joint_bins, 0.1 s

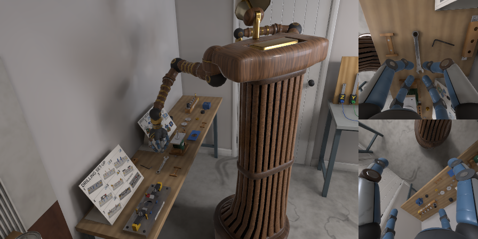R joints 62 104 -78 131 109 -90 25, 497 -231 531, 0 0 -100, 71 71 0, 195, tips 0 -110 179, 109 0 179, 0 109 179, -109 0 179. L joints 1 91 129 123 -67 -58 136, 341 565 145, 0 0 -100, 5 100 0, 40, tips 0 30 179, 29 0 178, 0 -29 179, -30 0 179. Torso joints 529. Base. Camera -1193 1048 1195, 82 -35 -46, -43 -90 -8

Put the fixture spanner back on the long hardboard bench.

done
